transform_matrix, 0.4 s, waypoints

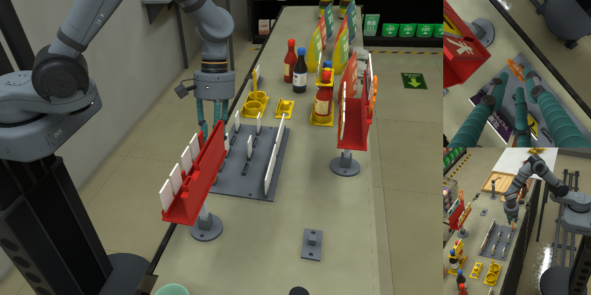R 493 112 110, -1 -31 -95, -100 0 1, 32. Base. Camera 763 -552 649, -28 75 -60, 95 29 -9
matrix: 0.003 -1.000 -0.007 0.493 -0.951 -0.001 -0.310 0.112 0.310 0.007 -0.951 0.110; gripper: 0.032
base: 0.000 0.000 0.000

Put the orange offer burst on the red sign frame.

matrix: 0.003 -1.000 -0.006 0.493 -0.951 -0.001 -0.309 0.101 0.309 0.007 -0.951 0.078
